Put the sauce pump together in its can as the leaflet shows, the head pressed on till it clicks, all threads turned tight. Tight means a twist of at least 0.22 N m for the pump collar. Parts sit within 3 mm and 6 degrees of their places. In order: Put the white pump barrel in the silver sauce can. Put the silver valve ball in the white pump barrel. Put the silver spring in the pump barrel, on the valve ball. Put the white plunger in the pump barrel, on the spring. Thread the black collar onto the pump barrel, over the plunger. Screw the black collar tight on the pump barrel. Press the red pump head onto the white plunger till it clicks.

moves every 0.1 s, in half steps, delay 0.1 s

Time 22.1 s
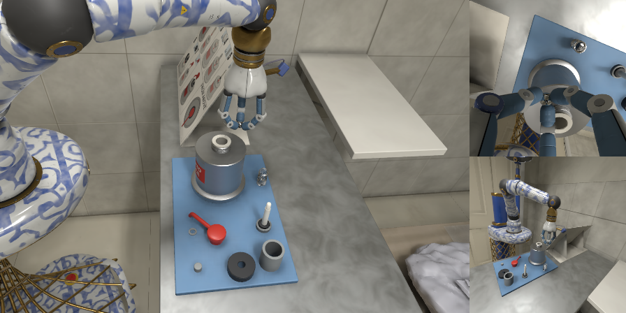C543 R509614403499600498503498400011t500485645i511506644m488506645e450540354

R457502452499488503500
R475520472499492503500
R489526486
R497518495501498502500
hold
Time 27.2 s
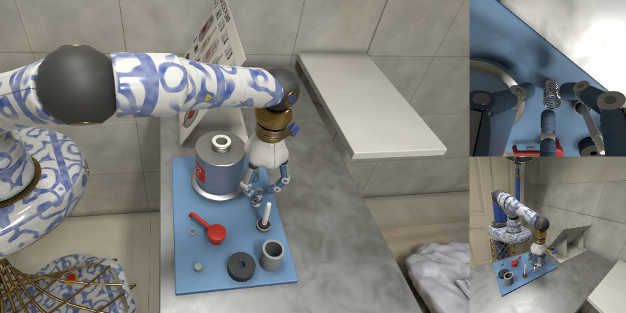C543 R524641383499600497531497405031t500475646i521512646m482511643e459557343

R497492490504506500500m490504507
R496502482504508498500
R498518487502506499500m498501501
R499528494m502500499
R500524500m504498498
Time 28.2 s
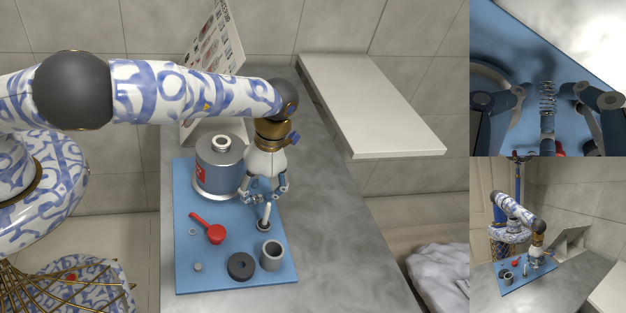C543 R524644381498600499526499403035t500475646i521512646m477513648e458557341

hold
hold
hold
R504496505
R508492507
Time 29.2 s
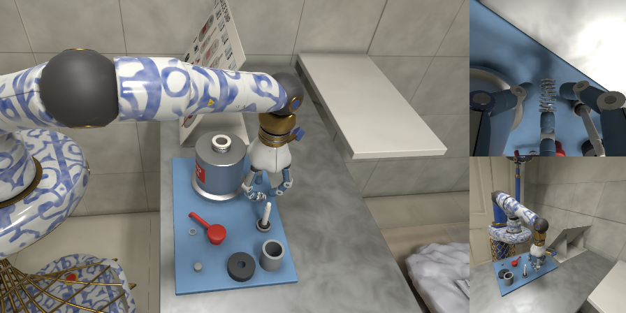C543 R526642383498600499525499403034t500475646i521512646m478512646e459558343

R509496509
R510496511
R512496510
R512498510
R509498509
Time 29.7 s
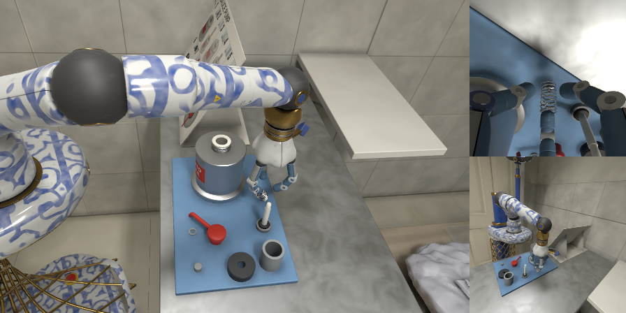C543 R528641385498600499525499403034t500475646i521512646m478512646e461559346

R505494506
R501490502
R499486498
R496486497
R493488495
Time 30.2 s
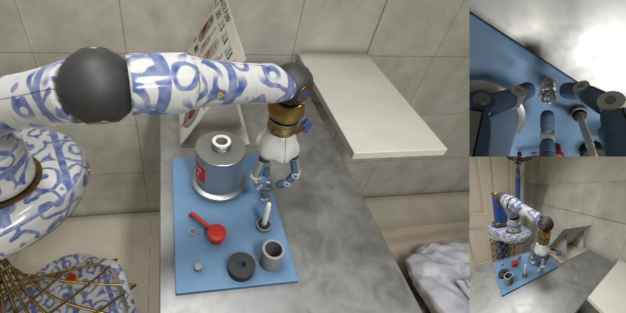C543 R530640387498600499525499403034t500475646i521512646m478512646e461559347

R489492492
R488496488
R487500486
R491500491
hold
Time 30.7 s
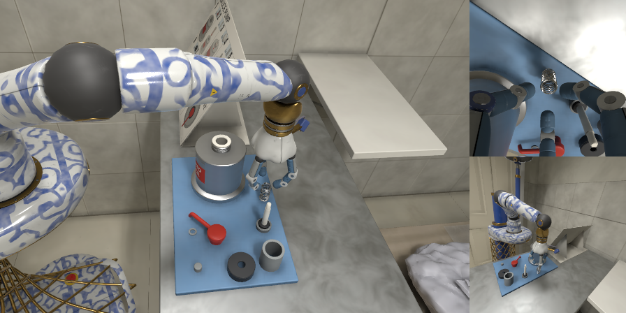C543 R527638384499600499525499403034t500475646i521512646m478512646e459557345

hold
R507510505
R512522512
R512530510
R504532505
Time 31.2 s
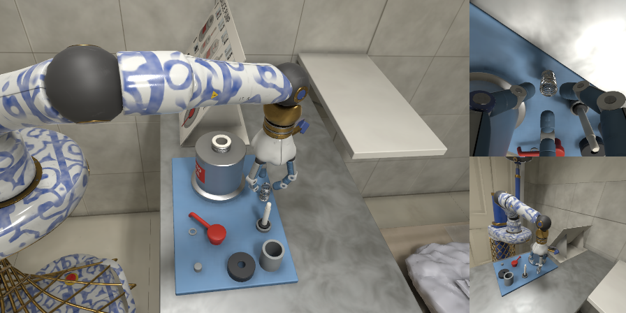C543 R528640385498600499525499403034t500475646i521512646m478512646e460558345

R500520500
R500508500
hold
hold
Rt500503500i498499500m502499500
Rt500505500i496498500m504498500
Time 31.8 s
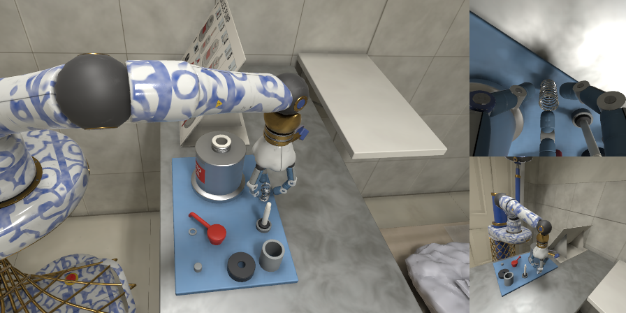C543 R528644385498600499525499403034t500475646i521512646m478512646e461560346

Rt500505500
Rt500505500i496498500m504498500
Rt500505500i496498500m504498500
Rt500505500i496498500m504498500
Rt500505500i499499500m504498500
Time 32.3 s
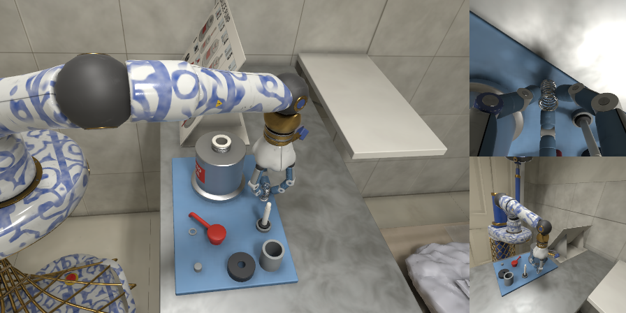C543 R528644385498600499525499403021t500483647i516509647m483510647e461560346

Rt500502498i497498498m504498498
Rt500505497i492495496m508495496
Rt500508496i488493494m511493494
R500496500498498501500m510494494
R497476499498496501500i490494495
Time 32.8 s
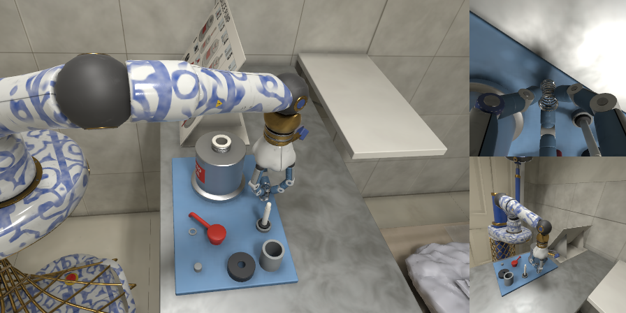C543 R528644385498600498525499403018t500484646i515508646m485509646e461560346

R496450500500492500500
R490420503500484500500m509494495
R483398506500476500500
R466392512500470500500
R449396518500466500500
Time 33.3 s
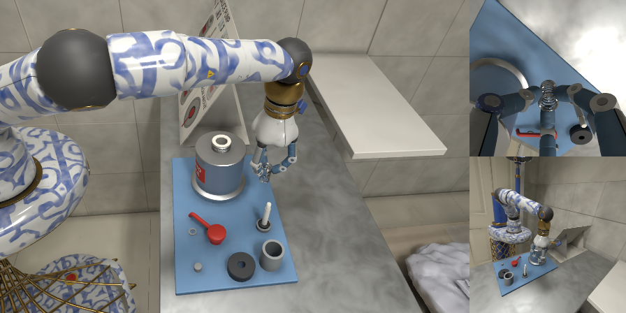C543 R526626386499600498538499408018t500484646i515508646m485509646e458553346

R432408524501466502500
R420422528499468503500
R417448530499472503500
R422474527499478503500
R445502520501486502500
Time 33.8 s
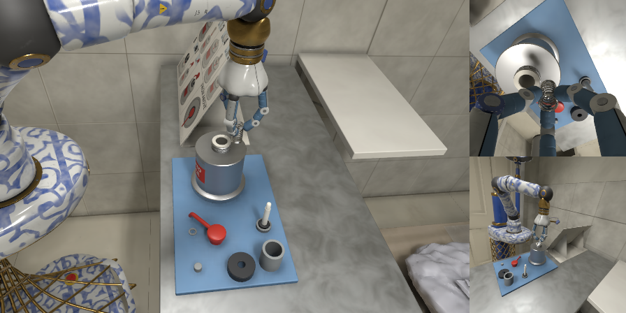C543 R507606393500600497563498422018t500484646i515508646m485509646e444539344

R469518510501492502500
R489516505
hold
R500502500501500502500
hold
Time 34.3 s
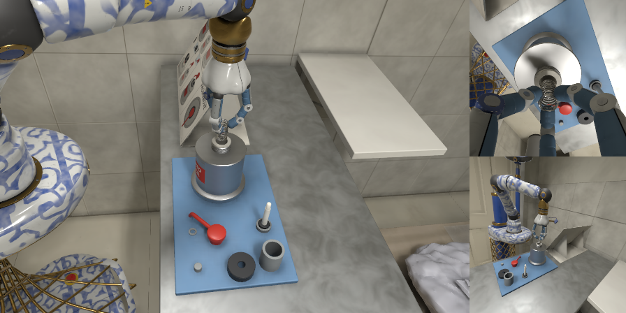C543 R501608395499600498567499426018t500484646i515508646m485509646e441536342

hold
R500502500503500501500
R502504499504500500500
R502506499
R500508500
